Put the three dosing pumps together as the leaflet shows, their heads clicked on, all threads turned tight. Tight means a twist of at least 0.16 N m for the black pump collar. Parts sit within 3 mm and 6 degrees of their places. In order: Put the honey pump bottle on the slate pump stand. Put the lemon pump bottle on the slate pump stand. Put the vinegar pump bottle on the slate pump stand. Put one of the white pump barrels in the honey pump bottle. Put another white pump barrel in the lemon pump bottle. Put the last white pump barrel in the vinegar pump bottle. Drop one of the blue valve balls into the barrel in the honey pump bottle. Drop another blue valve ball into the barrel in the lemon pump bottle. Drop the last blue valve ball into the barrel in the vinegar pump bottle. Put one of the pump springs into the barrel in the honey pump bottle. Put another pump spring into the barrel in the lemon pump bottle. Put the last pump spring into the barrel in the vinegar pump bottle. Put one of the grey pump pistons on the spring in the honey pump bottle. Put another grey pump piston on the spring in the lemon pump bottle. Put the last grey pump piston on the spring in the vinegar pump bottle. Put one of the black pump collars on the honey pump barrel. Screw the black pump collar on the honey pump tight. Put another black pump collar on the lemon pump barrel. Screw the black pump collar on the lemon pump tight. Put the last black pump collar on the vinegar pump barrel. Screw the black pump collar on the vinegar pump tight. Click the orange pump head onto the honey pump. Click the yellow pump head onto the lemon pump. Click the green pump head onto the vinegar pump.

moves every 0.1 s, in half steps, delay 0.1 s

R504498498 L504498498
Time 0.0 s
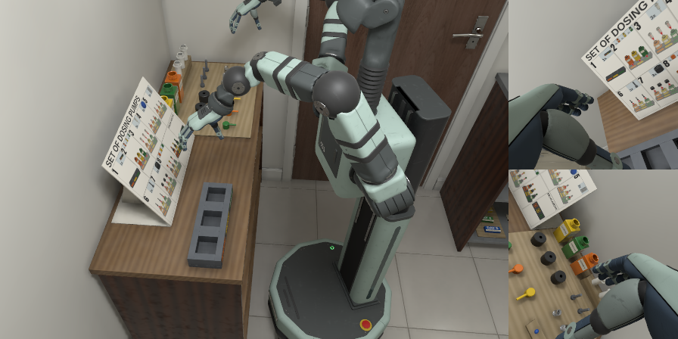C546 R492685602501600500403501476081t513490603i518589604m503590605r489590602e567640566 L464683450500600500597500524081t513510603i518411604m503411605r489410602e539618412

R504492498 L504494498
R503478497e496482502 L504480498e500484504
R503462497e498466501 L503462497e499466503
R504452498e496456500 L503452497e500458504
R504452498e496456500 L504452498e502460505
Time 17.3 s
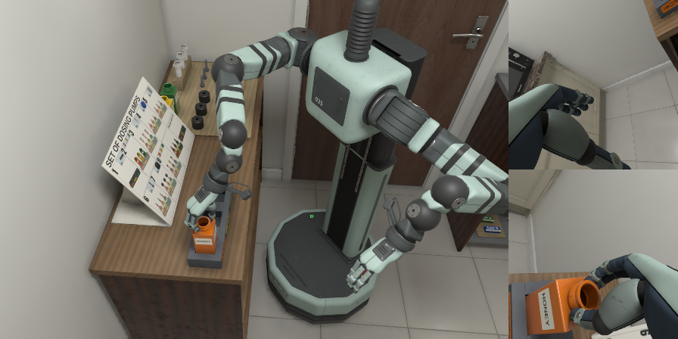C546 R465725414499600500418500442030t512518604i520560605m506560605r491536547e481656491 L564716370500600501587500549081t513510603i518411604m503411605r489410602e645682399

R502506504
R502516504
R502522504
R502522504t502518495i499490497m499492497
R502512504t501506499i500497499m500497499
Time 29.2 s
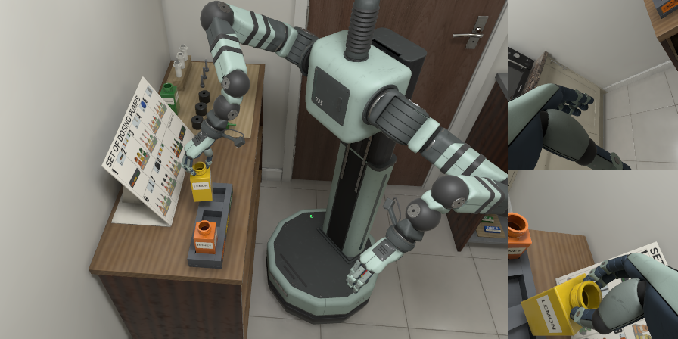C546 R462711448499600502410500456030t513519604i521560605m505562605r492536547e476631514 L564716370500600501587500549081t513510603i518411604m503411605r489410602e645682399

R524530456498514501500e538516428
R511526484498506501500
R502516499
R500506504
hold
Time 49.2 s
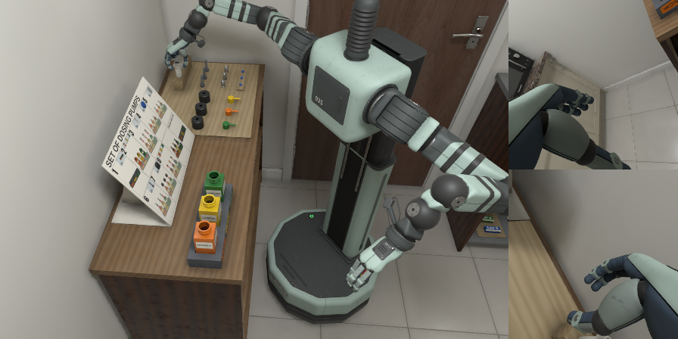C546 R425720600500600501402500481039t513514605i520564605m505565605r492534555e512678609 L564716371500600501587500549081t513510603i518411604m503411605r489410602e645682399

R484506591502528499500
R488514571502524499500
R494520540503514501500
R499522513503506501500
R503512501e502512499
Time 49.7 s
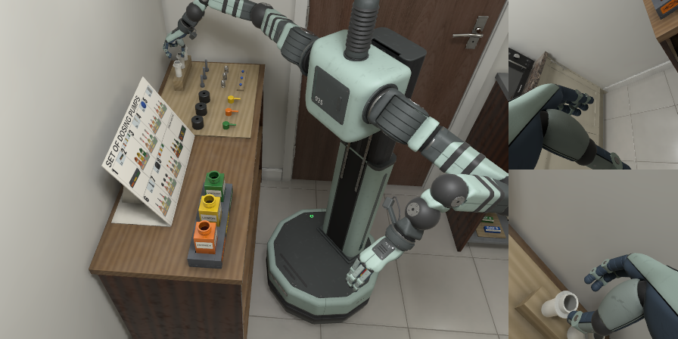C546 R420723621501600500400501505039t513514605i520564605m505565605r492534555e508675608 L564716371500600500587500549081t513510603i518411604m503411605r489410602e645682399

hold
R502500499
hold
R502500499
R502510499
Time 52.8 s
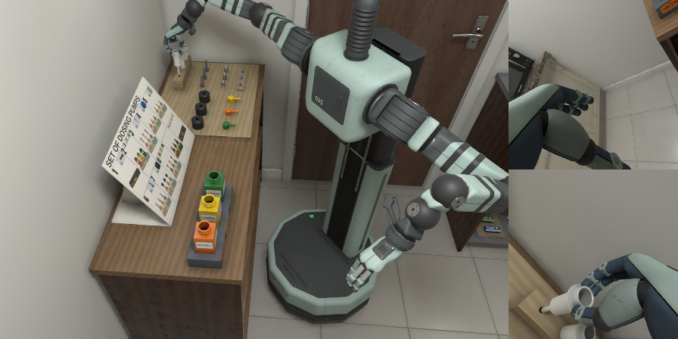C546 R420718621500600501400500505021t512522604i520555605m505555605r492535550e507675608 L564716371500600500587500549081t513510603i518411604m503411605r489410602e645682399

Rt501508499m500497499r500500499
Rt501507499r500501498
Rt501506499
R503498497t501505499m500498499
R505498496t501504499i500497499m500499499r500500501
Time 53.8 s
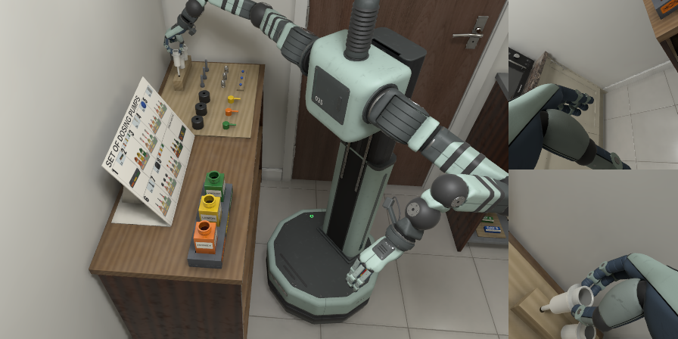C546 R420718621501600501400500506021t513522604i520555605m505555605r492535550e507675608 L564716371500600500587500549081t513510603i518411604m503411605r489410602e645682399

R504482494500496500500t501506499i499496499
R508476474500490500500t500504499m500498499
R518480446500482500500i500497499
R524484421500474500500m500499500r500500501e524500509
R527488403500470500500t501504499e527486512
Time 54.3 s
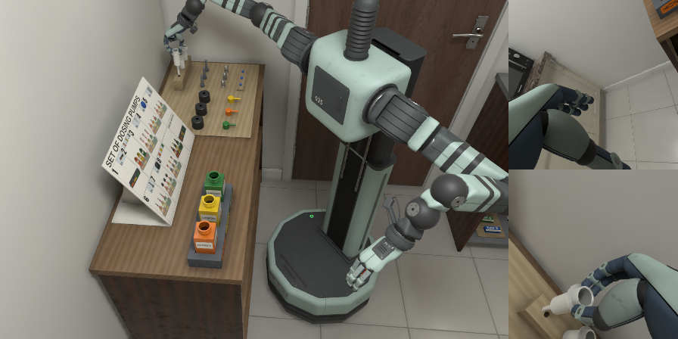C546 R422714615500600501400500498021t513522605i520555605m505555605r492535549e508675608 L564716371500600500587500549081t513510603i518411604m503411605r489410602e645682399

R530492395500470500500t501503499r500500502e526488510
R528492391498470501500i499498500m500499500e514486507
R526492392497470499500e503486503
R524492393499470498500t500505499i499497499m500499499
R522490392500470500500m500498499
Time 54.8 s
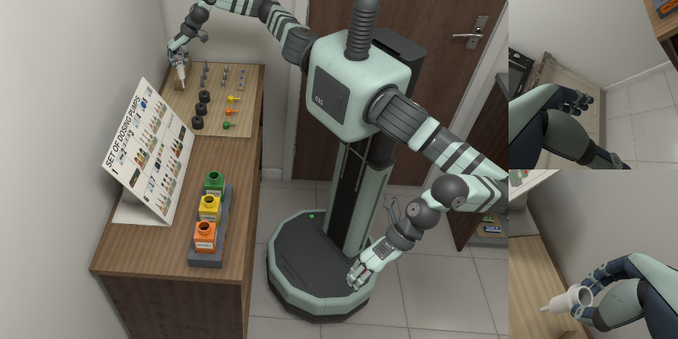C546 R430712587500600502405501470022t513522604i520556606m505555605r492535551e514672610 L564716371500600500587500549081t513510603i518411604m503411605r489410602e645682399

R522486392498472501500
R524486393497472499500t501507499i500496499m500498499r500500499
R524486393499472498500t501510498i500494499m500496499r500500498
R523486394499472498500
R523484394500472500500r500500498
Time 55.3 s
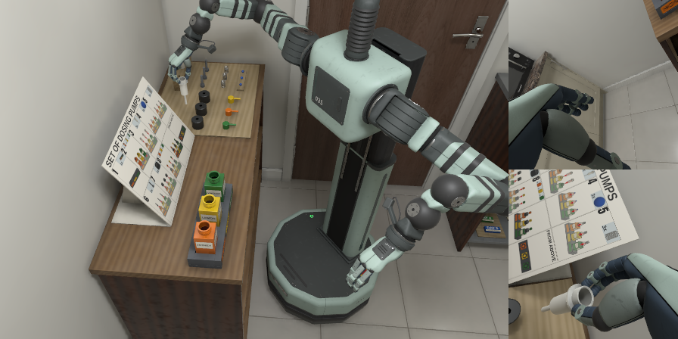C546 R436709557500600502416501445020t513523604i520555605m505555605r492535550e506670608 L564716371500600500587500549081t513510603i518411604m503411605r489410602e645682399

R523482394500472500500t501506499i499496499m500498499r500501498
R522482392499474498500t500504499i499497499m500499499r500501499
R520482393497474499500r500500501
R521480394498474501500t500503499i499498499r500499502
R522480396500474500500m500499500r500499503
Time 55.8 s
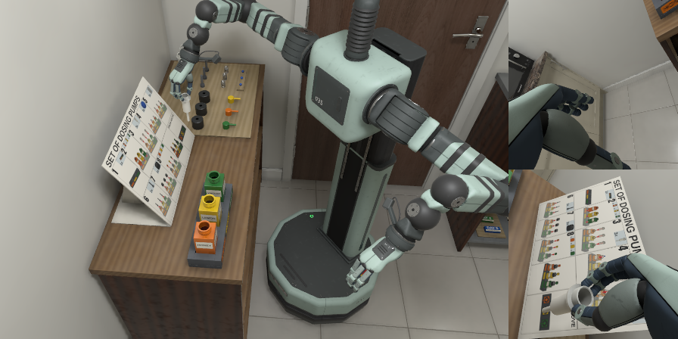C546 R442705527501600502433502426021t513522604i520555605m505555605r492536548e491664599 L564716371500600501587500549081t513510603i518411604m503411605r489410602e645682399

R521480394500474500500t501505499i499497499
R521480394500474500500t501507499i500496499m500498500r500500501
R521480394499476498500t501508498i500495499m500497499r500500499
R521480394497476499500r500500498
R521480394498476501500t501507499
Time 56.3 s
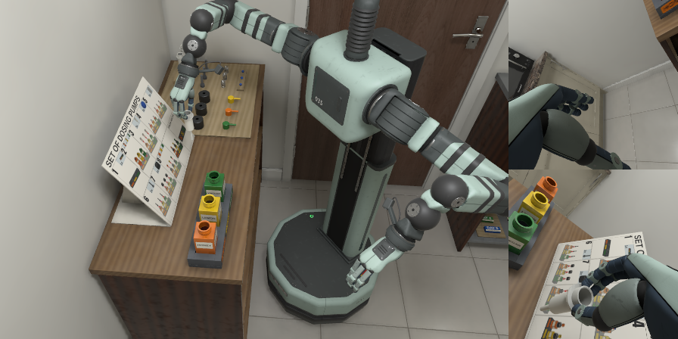C546 R448700497501600502453503412021t513522604i520555605m505555605r492535551e475656581 L564716371500600501587500549081t513510603i518411604m503411605r489410602e645682399

R522480396500476500500t501506499r500501498
R522480396500476500500t501505499i499496499m500498499r500501499e467480405
R521480394498476501500t501505499i499497499m500499500e474484402
R521484394498476501500t501504499r500500501e482484401
R522484396500476500500
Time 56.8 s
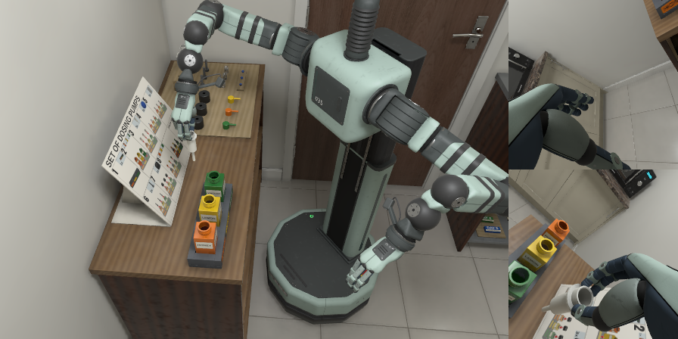C546 R453695468501600502475502403021t513522604i520555605m505555605r492536549e466649556 L564716371500600501587500549081t513510603i518411604m503411605r489410602e645682399

R522484396500478500500r500499502
R522484396498478501500
R522488396498478501500t501505499
R522494396498478501500t501507499i499496499m499498499
R522498396498476501500t501508498i499495499r500501499e534498384
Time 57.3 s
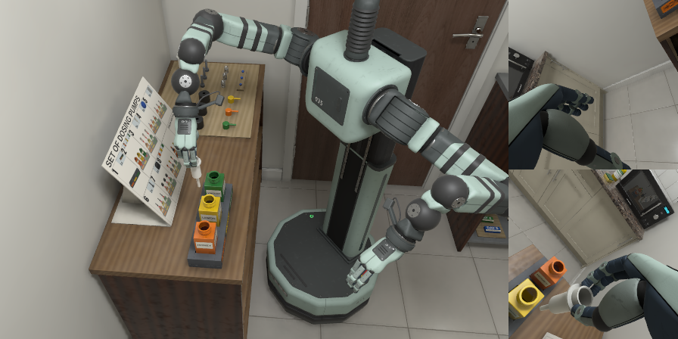C546 R459691438501600503497503400021t513522604i520555605m505555605r492535551e467643527 L564716370500600501587500549081t513510603i518411604m503411605r489410602e645682399

R521508405499478498500m500497499r500501498
R519520419499480498500m500498499
R513526446498486501500t500506499
R505528478498492501500
R500522500
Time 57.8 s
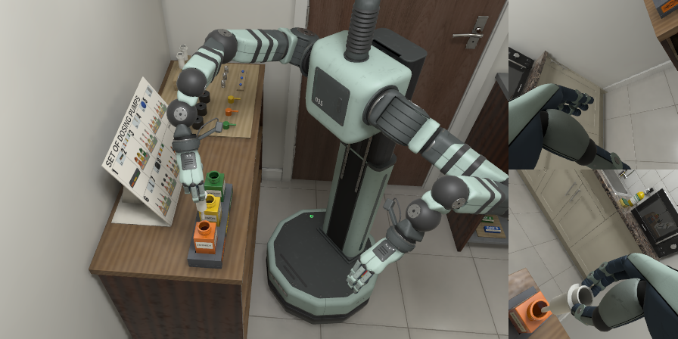C546 R465695413501600503517503401020t513523604i520556605m505555605r492536549e477644501 L564716370500600501587500549081t513510603i518411604m503411605r489410602e645682399

R501510506498500501500
Ri500496499m500499500
Rt501505499i500497499
R501498502r500500501
Rt500504499m500499500
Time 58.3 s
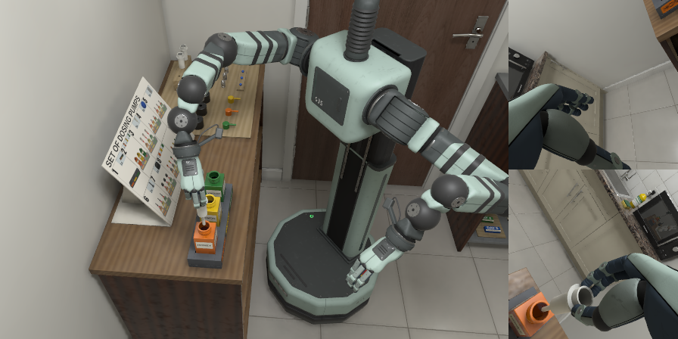C546 R465698413501600502518502402021t513522604i520555605m505555605r492536549e477646500 L564716371500600501587500549081t513510603i518411604m503411605r489410602e645682399

Rr500499502
hold
Rt501505499
R501498506t501506499
R500498509i499496499m500498499r500500499
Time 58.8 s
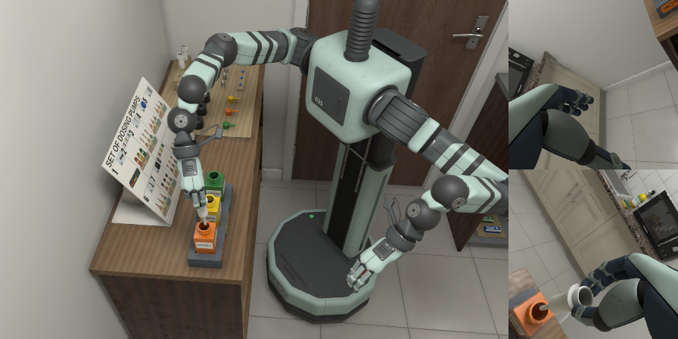C546 R465698413501600502518502402021t512522604i520555605m505555605r492535551e477646500 L564716371500600501587500549081t513510603i518411604m503411605r489410602e645682399

hold
hold
hold
R503514503499500503500t501504499i500497499m500499500
R503532503498500505500
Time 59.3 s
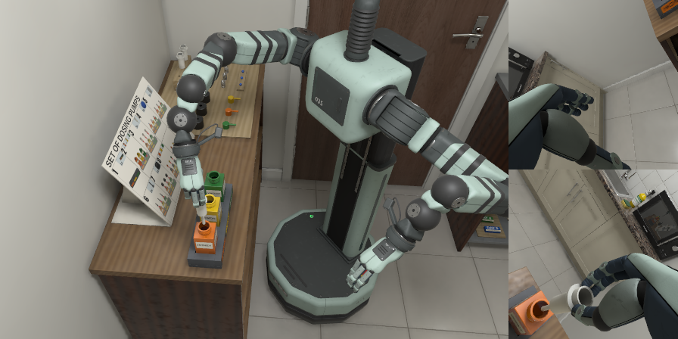C546 R464698413501600502518502402021t513522604i520555605m505555605r492535550e476646501 L564716370500600501587500549081t513510603i518411604m503411605r489410602e645682399

R502548504r500500501
R500558504t500505499
R500562504t500506499
R502560504i499496499m500498499r500500499e491544500
R503558503t501506499
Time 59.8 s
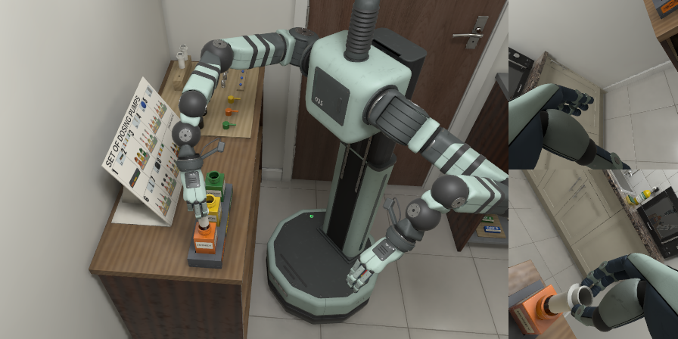C546 R464712413499600501518502402021t512522604i521555605m505555605r492535551e473653502 L564716370500600501587500549081t513510603i518411604m503411605r489410602e645682399

R502556504
R502544504
R502528504
R502514504
hold
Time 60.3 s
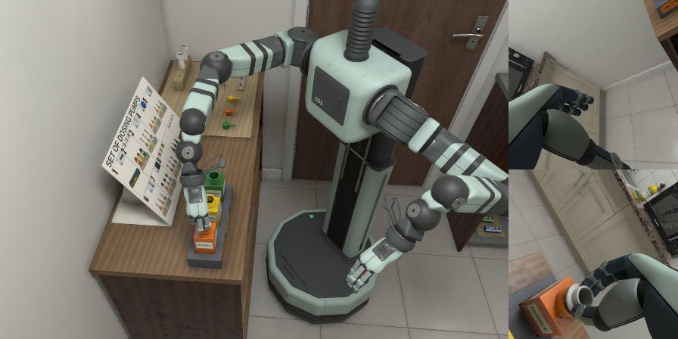C546 R465725413499600501518502402021t513522604i520555605m505555605r492535549e472661502 L564716370500600501587500549081t513510603i518411604m503411605r489410602e645682399

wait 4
R501498502
hold
hold
hold
Rt500503500i500498500m500499500
Rt500499500i500499500m500499500
Ri500501500m500501500
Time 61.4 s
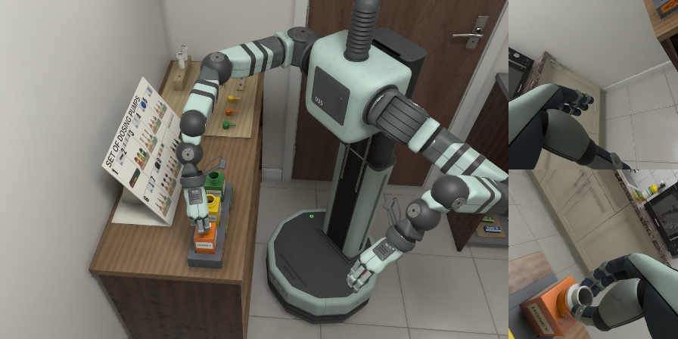C546 R465725413499600501518501402021t513522605i520556605m505555605r492535549e472662502 L564716370500600501587500549081t513510603i518411604m503411605r489410602e645682399

hold
Rt500499500i500502500m500502500
Ri500502500m500502500
Rt500495500i500505500m500505500
Rt500495500i500505500m500507500r500499503
Ri500505500r500499504
Rr500499505
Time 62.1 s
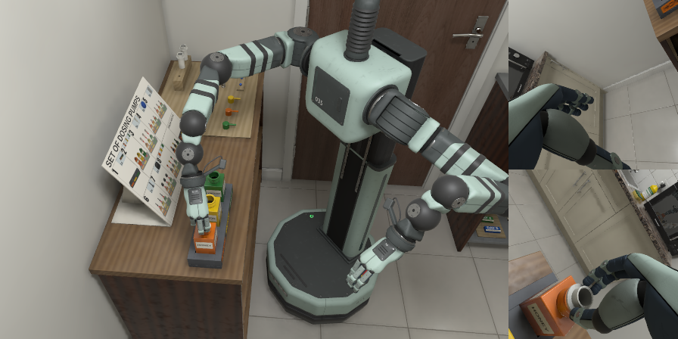C546 R465725413499600501518501402031t512517605i520561605m505560605r492534550e472662502 L564716370500600501587500549081t513510603i518411604m503411605r489410602e645682399

Rr500500503
Rr500500502
R502492504
R502478504
R499466512500504500500
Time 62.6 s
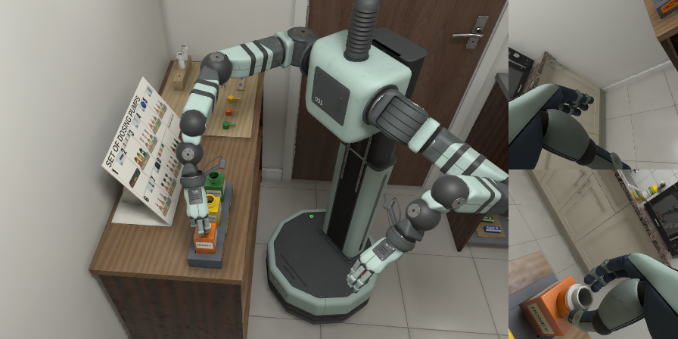C546 R465725413499600501518502402036t512515605i520563605m505564605r492533555e472661502 L564716370500600501587500549081t513510603i518411604m503411605r489410602e645682399

R496460526500510500500
R489462553498516501500
R482470582498524501500
R478480602499528498500e466500601
R477486606499528498500e474506599
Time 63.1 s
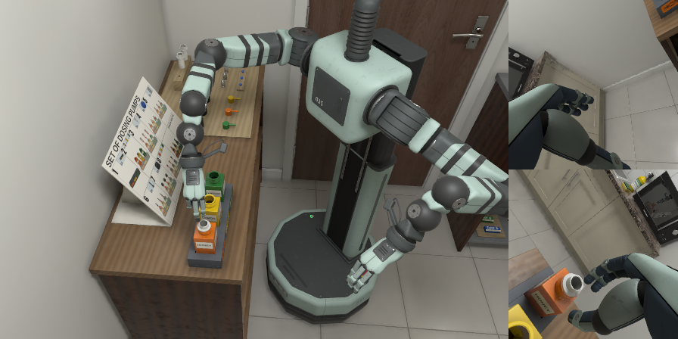C546 R462716424498600501505501400036t512515605i520564605m505564605r492533555e467656515 L564716370500600501587500549081t513510603i518411604m503411605r489410602e645682399

R478494608500528500500e483504600
R478496608500528500500e491502598
R480496607501528497500e499506595
R480498607502528499500
R479500610500528500500t500499500
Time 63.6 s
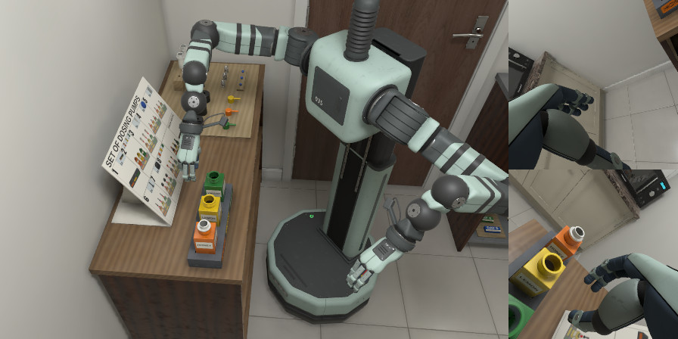C546 R455714453499600501478500402036t512515605i520564605m505564605r492533555e462658544 L564716370500600501587500549081t513510603i518411604m503411605r489410602e645682399

R479500610500528500500
R480500607500528500500
R482500607500530500500
R483502608499530498500
R481502609500528500500
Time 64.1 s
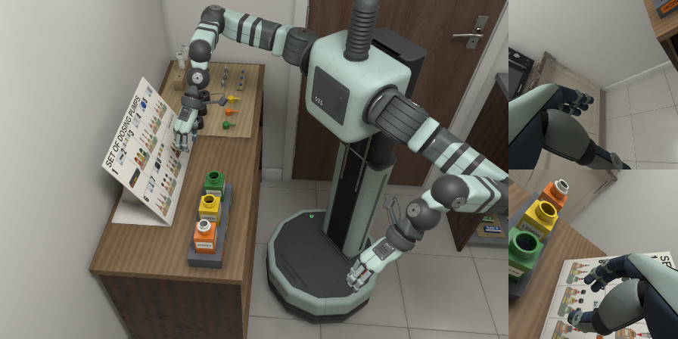C546 R449714482499600501452500412037t512514605i520564605m505564605r492533555e469659570 L564716371500600501587500549081t513510603i518411604m503411605r489410602e645682399

R481502609502528499500
R482500607502530499500
R484502606500530500500i500501500m500501500
R485502608500530500500
R483502608500530500500
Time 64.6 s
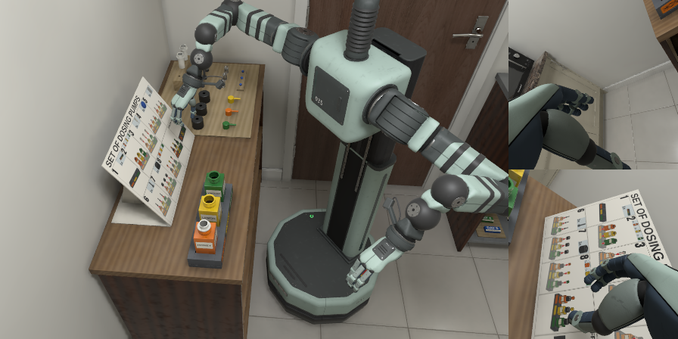C546 R444714512499600501429500429037t512514605i520564605m505564605r492533555e483663592 L564716371500600501587500549081t513510603i518411604m503411605r489410602e645682399

R483502608500530500500
R483502608500530500500
R485500608500530500500e558514536
R485500608502530499500e555510530
R485502608502530499500e547508521
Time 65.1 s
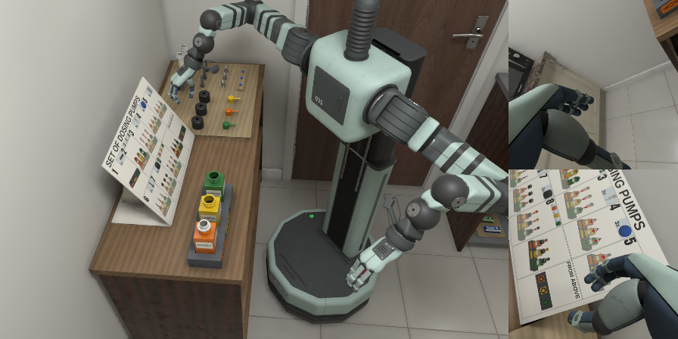C546 R438715542500600500412500452038t512514605i520564605m505564605r492533555e501669605 L564716371500600501587500549081t513510603i518411604m503411605r489410602e645682399

R484502606500530500500
R485502608500530500500
R485500608501530502500
R485500608501530502500
R485502608500530500500
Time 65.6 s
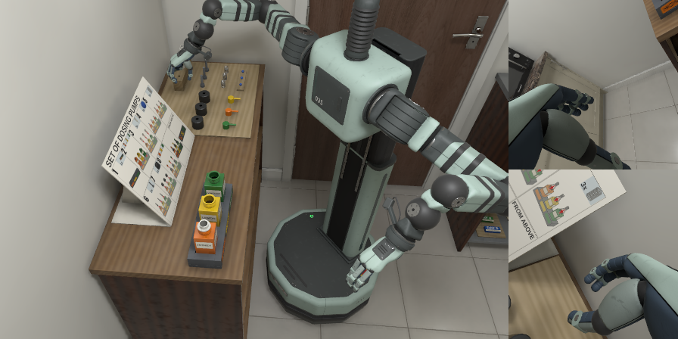C546 R433716571500600501402500479038t512514605i520564605m505564605r492533555e513671610 L564716371500600501587500549081t513510603i518411604m503411605r489410602e645682399

R485502608502530499500
R484502606502530499500
R484502606500530500500
R485504608501530502500
R485504608503532501500
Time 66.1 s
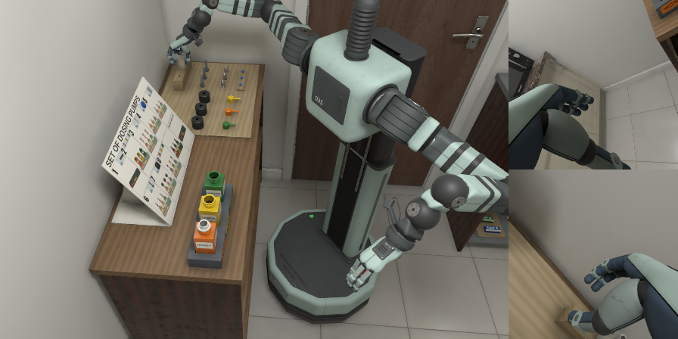C546 R428716601501600500400501508038t512514605i520564605m505564605r492533555e516672611 L564716371500600501587500549081t513510603i518411604m503411605r489410602e645682399

R484506606502532499500
R483508604502530499500
R486514596503528501500
R488520582501528502500
R492524556501522502500
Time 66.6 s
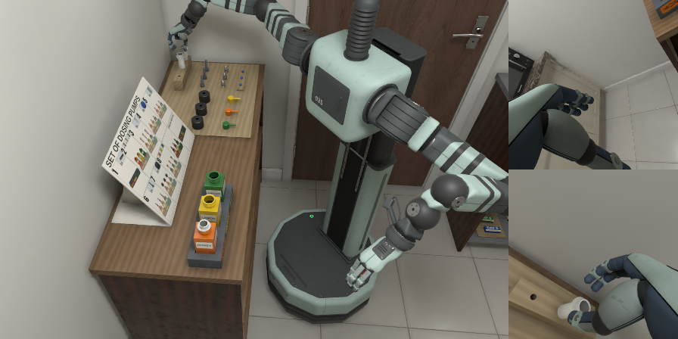C546 R423719630501600501407501536038t512514605i520564605m505565605r492533555e511670609 L564716371500600501587500549081t513510603i518411604m503411605r489410602e645682399

R495526524503510501500
R501520506
R502508499
R504500498500500500500
hold
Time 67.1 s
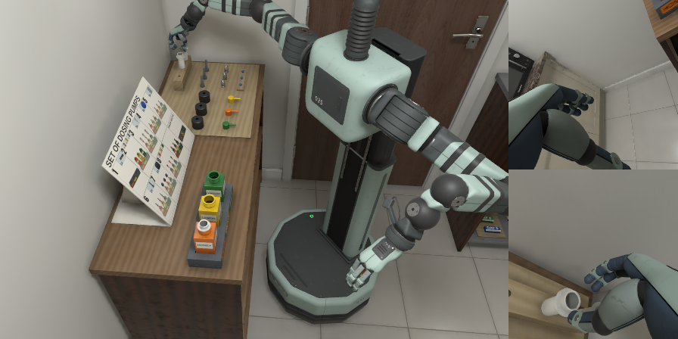C546 R422725637501600501411500545038t512514605i520564605m505565605r492533555e508670608 L564716371500600500587500549081t513510603i518411604m503411605r489410602e645682399

R502498499
R500506500
R501518497
R501526497
R502526499
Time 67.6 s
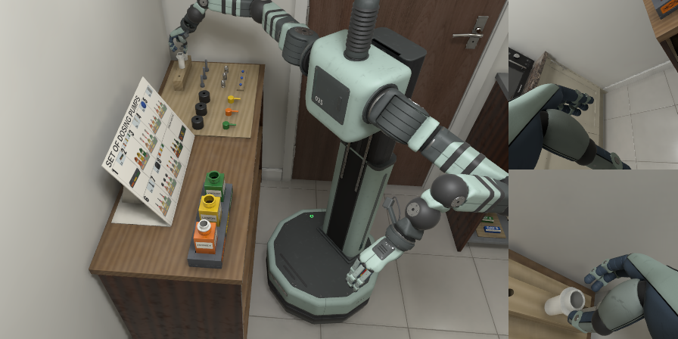C546 R422728637501600501411501545038t512514605i520564605m505565605r492533555e507670608 L564716371500600500587500549081t513510603i518411604m503411605r489410602e645682399

R503518501
hold
R502500499
hold
Rt500504500i499497500m500497500
Rt500505500i499495500m500495500
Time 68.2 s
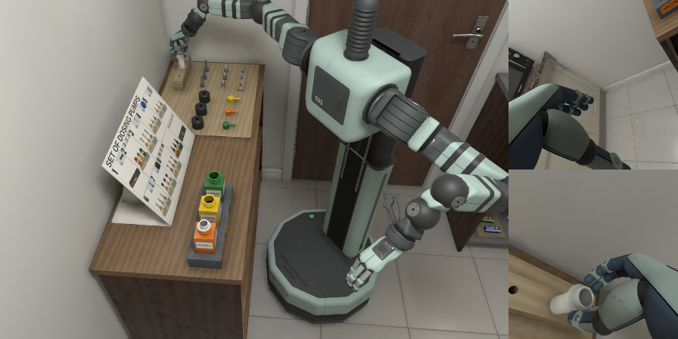C546 R422731637501600501411501545038t512514605i520564605m505564605r492533555e507671608 L564716371500600500587500549081t513510603i518411604m503411605r489410602e645682399

Rt500505500
Rt500505500i500496500m500495500
Rt500505500i500496500m500495500
Rt500502500i500499500m500499500
Rt501508498i500496499m500497499r500501499
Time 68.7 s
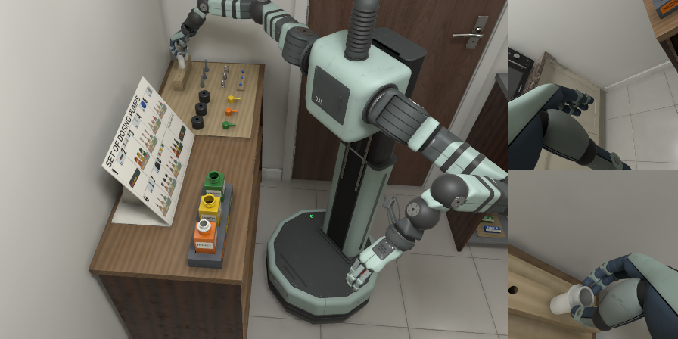C546 R421731637501600501411501545024t512522605i520558605m505557605r492533555e507671608 L564716371500600500587500549081t513510603i518411604m503411605r489410602e645682399

Rt500500499i500498500m500499500r500500501
Rt500505499m500497500r500501500
Rt501511498i499495499m500495499r500500498
Rt502517495i499492498m500493497
hold
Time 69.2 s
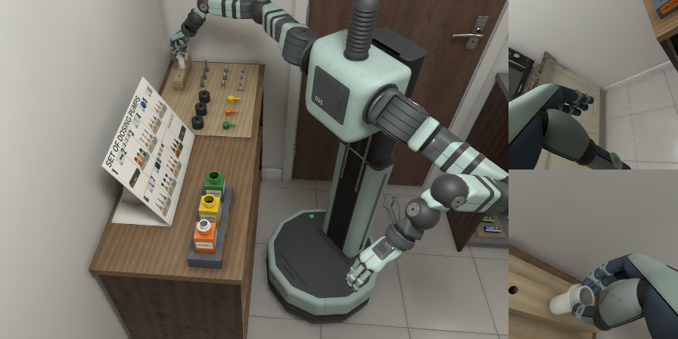C546 R421731637501600501411501545020t513524604i520557605m505556605r492534554e507671608 L564716371500600500587500549081t513510603i518411604m503411605r489410602e645682399

R502492499t501513496r500500498
R502478499t500510497i499494498m500494498r500500498
R502462499t500509498r500500498
R503450501t500508498i499494499m500495499r500500498
R502450499i500495499r500500498
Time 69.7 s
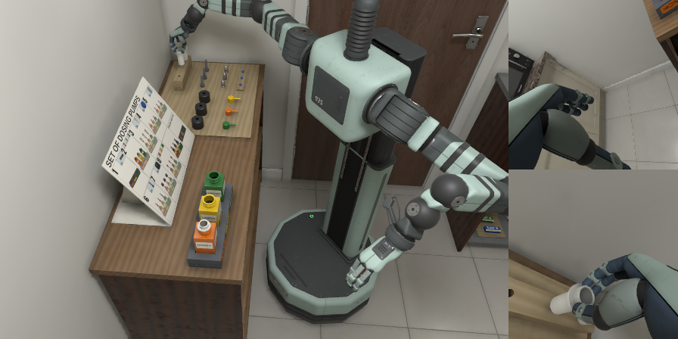C546 R421726637501600501411500545020t513524604i520556605m505555605r492534551e508670608 L564716371500600500587500549081t513510603i518411604m503411605r489410602e645682399

R502458499m500496499r500500498
R502472499t500508498i500496499r500501498
R502488499t500506499i499497500m500497499
Rt500505499m500498499
Rt500504499i499498499r500501501
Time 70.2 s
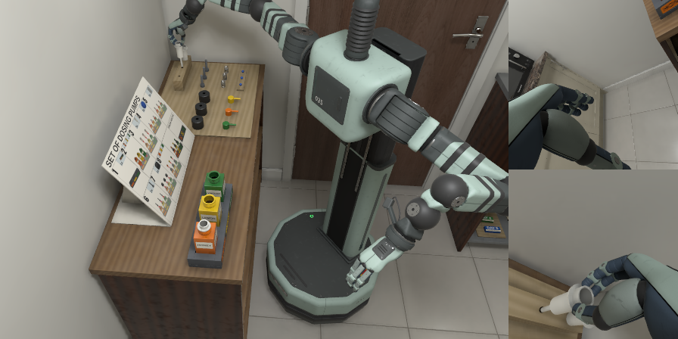C546 R421718637501600501411500545020t513523604i520556605m505555605r492535548e507668608 L564716371500600500587500549081t513510603i518411604m503411605r489410602e645682399

Rt500503499m500499499r500500502
Ri500499500
Rt500504499i500498500r500499502
R503496497t500508498i500496499m500497499
Rt500511497i499494498m500495498r500500499
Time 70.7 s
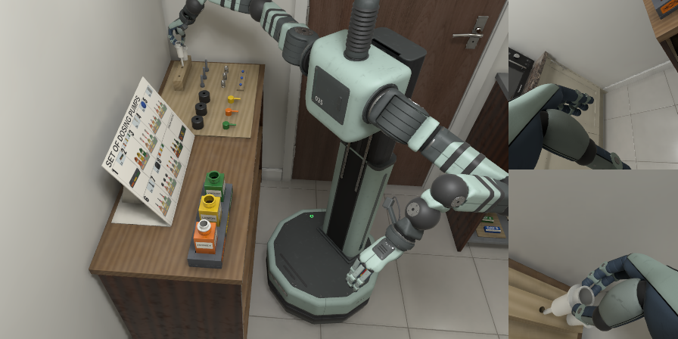C546 R421718637501600501411500545021t513523604i520557606m505556605r492535550e507668608 L564716371500600500587500549081t513510603i518411604m503411605r489410602e645682399

Rt500510498m500495499
Rr500500498
Rt501511498r500501498
R502496499t501509498i499496499
R504486498t501507498m500496499
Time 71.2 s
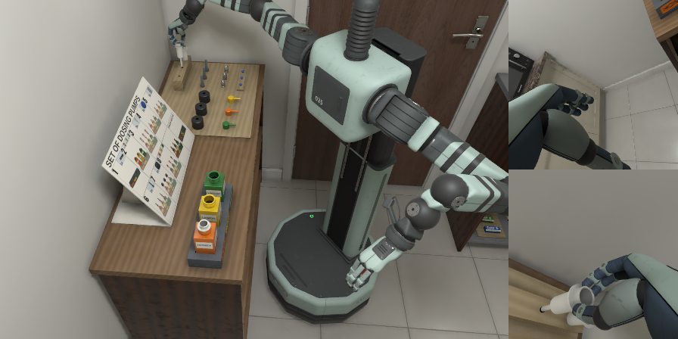C546 R421718637501600501411500545020t512524604i520556605m505556605r492535548e507668608 L564716371500600500587500549081t513510603i518411604m503411605r489410602e645682399

R505474491500496500500t501505499i500497500m500497499
R509470467500486500500t500504499i500498500m501498499r500500501
R514472439500476500500t500503500r500499502
R522480416500468500500t500502500i500499500m500499500r500499503
R524490402498466501500r500499503
